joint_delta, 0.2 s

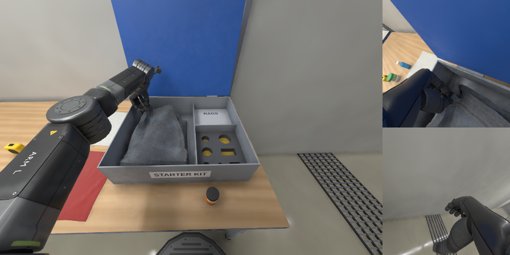R joints 81 93 -38 118 59 -94 54, 399 -529 331, 24 -20 -95, 73 -61 31, 78, tips 15 0 124, 21 93 126, 4 93 125, -13 93 122, -27 92 108. L joints 98 11 -90 28 65 -86 78, 706 244 117, -9 -17 -98, -48 -86 19, 0, tips 15 -37 125, 22 -51 126, 3 -49 126, -13 -47 121, -27 -49 109. Torso joints 230. Base. Head 0 38. Camera 129 -2 522, 72 0 -69, 0 -100 0

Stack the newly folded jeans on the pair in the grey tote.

R500500500500500501500500t500500500i500500500m500500500r500500500l499503499 L494488504465503507486500t509449467i495531482m503515491r500500500l500500500 B500500500 E500500
